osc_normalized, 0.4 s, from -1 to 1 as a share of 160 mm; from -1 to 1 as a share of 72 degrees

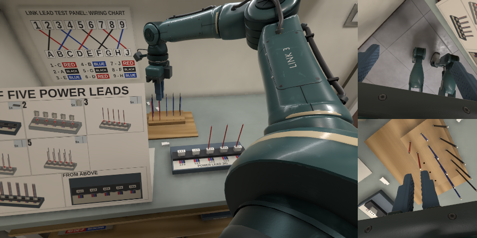R 529 -364 142, 2 1 -100, 54 -84 1, 12. L 460 233 269, 0 0 -100, 0 -100 0, 110. Base. Head -43 35. Camera 94 -60 405, 60 -55 -58, -68 -73 0

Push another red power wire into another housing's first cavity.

[0.024, -0.023, -0.097, 0.014, 0.015, 0.000, 0.77, 0.000, 0.000, 0.000, 0.000, 0.000, 0.000, -1.00, 0.000, 0.000, 0.000, 0.000, 0.000]
